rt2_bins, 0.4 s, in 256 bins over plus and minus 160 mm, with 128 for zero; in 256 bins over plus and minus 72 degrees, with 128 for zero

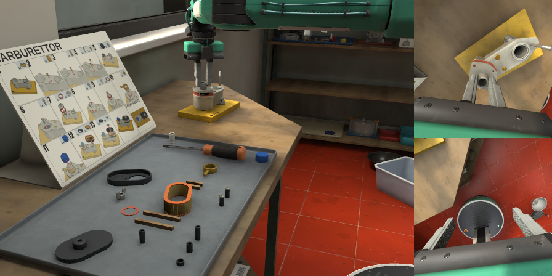R 487 -118 259, 0 0 -100, 0 -100 0, 110. L 726 140 108, 1 0 -100, -58 -81 0, 21. Base. Camera -62 1171 404, 56 -75 -34, -80 -60 1

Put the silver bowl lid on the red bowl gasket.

0 128 128 128 128 128 128 0 128 128 122 128 128 128 255 128 128 128
